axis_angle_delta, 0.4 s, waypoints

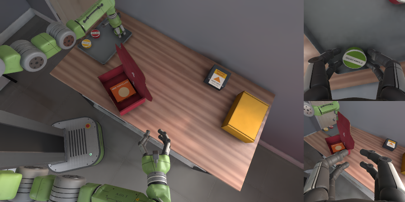R 632 -159 319, 18 85 -49, 98 -15 10, 28, tips 18 -22 146, 18 22 147, -18 22 147, -18 -22 147. L 574 600 23, 12 5 -99, -41 91 0, 64, tips 19 40 147, 18 -40 146, -18 -40 147, -18 40 146. Base. Camera 567 -210 947, 13 28 -95, 97 -21 7

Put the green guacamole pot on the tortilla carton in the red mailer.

right position: 0.0 0.0 0.0; gripper: 2.8; thumb: 0.0 0.0 0.0; index: 0.0 0.0 0.0; middle: 0.0 0.0 0.0; ring: 0.0 0.0 0.0
left position: 0.0 0.0 0.0; rotation: 0.88 -0.41 0.24 0.1; gripper: 5.5; thumb: 0.0 -0.5 0.0; index: 0.0 0.5 0.0; middle: 0.0 0.5 0.0; ring: 0.0 -0.5 0.0
base: 0.0 0.0 0.0
